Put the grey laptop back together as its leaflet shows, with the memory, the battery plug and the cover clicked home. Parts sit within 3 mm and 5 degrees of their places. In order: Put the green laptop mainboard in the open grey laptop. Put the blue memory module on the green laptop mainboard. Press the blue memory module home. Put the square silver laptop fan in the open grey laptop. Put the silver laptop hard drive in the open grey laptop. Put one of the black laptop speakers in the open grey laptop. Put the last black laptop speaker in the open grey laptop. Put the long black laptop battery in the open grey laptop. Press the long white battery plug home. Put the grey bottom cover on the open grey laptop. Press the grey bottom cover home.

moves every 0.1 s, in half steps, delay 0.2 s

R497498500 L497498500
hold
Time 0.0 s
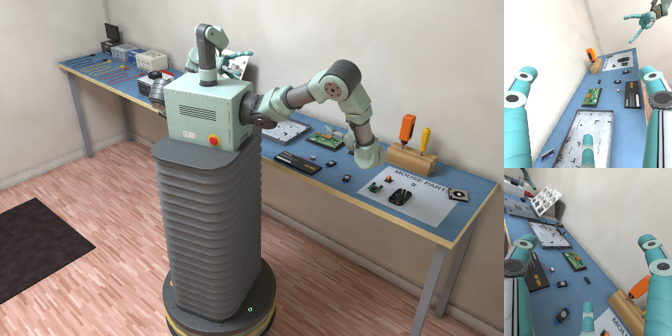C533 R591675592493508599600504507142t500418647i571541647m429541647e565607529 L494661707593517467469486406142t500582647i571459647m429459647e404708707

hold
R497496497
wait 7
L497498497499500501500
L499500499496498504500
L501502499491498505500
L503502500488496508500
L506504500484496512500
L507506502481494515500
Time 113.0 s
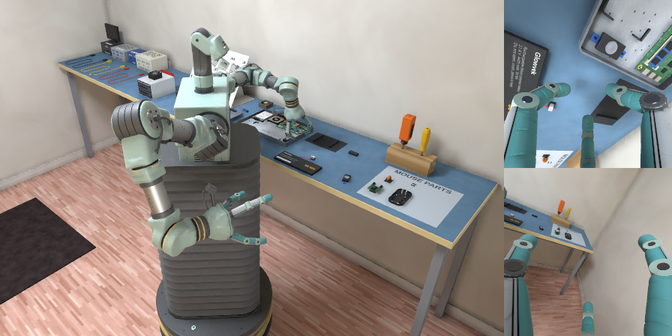C533 R506675469586508550550504413142t500418647i571541647m429541647e437607465 L557724674526596509481496598056t500536647i531482647m469482647e500674727

L565494403532594479500e582496450
L568496400533596489500e585486447
L570498398536596497500e589476440
L571500397535596506500
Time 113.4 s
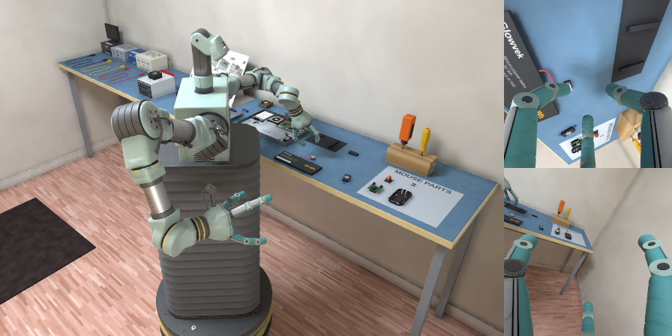C533 R506675469586508550550504413142t500418647i571541647m429541647e437607465 L569723657547588506534475591056t500536647i531482647m469482647e513675719

L573500399533596513500
L573502401533594521500
L571504403531594528500
L570506404528592534500
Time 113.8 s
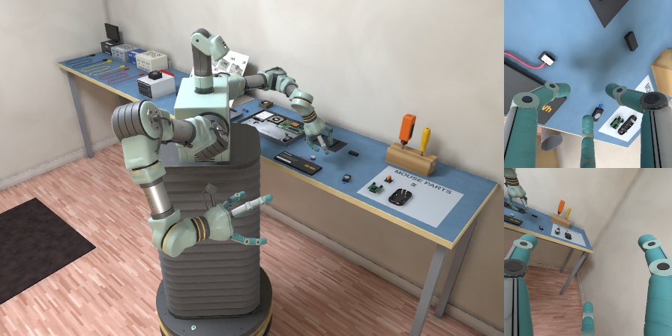C533 R506675469586508550550504413142t500418647i571541647m429541647e437607465 L582724638544590498578463550056t500536647i531482647m469482647e529671707

L567508407527592538500
L564512412522588539500
L559516419518582540500
L550516436513564535500
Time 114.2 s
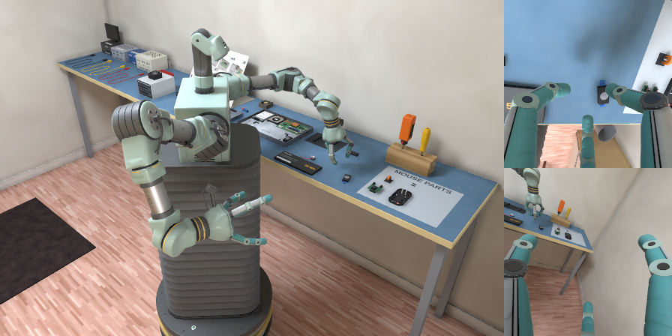C533 R506675469586508550550504413142t500418647i571541647m429541647e437607465 L594726621522597496597478494056t500536647i531482647m469482647e544665688

L536512454509548524500
L519506477504526513500
L506502492501512504500
hold
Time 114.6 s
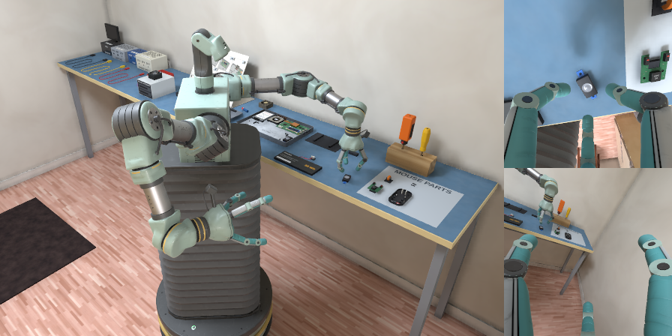C533 R506675469586508550550504413142t500418647i571541647m429541647e437607466 L601729610501600500590499457056t500536647i531482647m469482647e554661664

hold
hold
hold
hold
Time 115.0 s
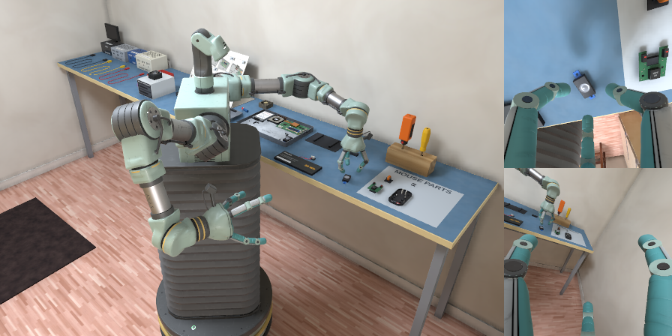C533 R505675469586508550550504413142t500418647i571541647m429541647e437607466 L602729609500600500589500454056t500536647i531482647m469482647e554661661

L499506501
L499518501
L498536504
L497548503
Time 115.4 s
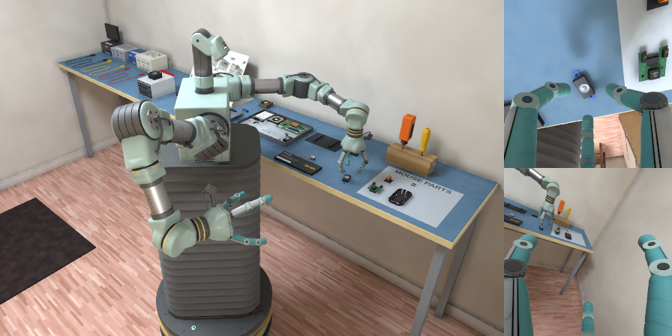C533 R506675469586508550550504413142t500418647i571541647m429541647e437607466 L602730609500600500589500454056t500536647i531482647m469482647e554661661

L497550503
L499546501
L500530503
L499518501
